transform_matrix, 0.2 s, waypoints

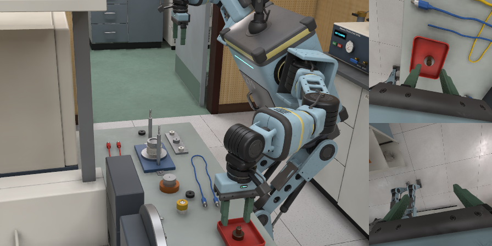R 305 -421 215, 0 0 -100, 0 -100 0, 110. L 487 688 54, 0 0 -100, 100 -2 0, 47. Base. Camera 901 1500 716, -29 -86 -42, -95 30 4
right matrix: 1.000 -0.002 0.002 0.305 -0.002 -1.000 0.001 -0.421 0.002 -0.001 -1.000 0.215; gripper: 0.110
left matrix: 0.023 1.000 0.003 0.487 1.000 -0.023 -0.002 0.688 -0.002 0.003 -1.000 0.054; gripper: 0.047
base: 0.000 0.000 0.000

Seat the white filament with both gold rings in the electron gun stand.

left matrix: 0.272 0.962 0.002 0.514 0.962 -0.272 -0.003 0.651 -0.002 0.003 -1.000 0.070
